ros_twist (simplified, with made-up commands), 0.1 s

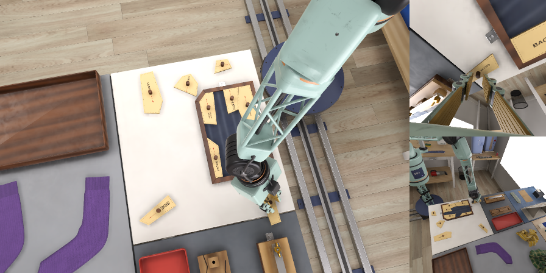R 784 352 39, -13 47 -87, -97 -26 0, 30. Base. Camera 1006 242 1033, -19 -20 -96, -77 64 2

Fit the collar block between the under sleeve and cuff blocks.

twist: {linear: {x: 0.000, y: 0.000, z: 0.000}, angular: {x: -0.01, y: 0.03, z: 0.01}}
gripper: {position: 0.030}
cmd_vel: {linear: {x: 0.000, y: 0.000}, angular: {z: 0.00}}
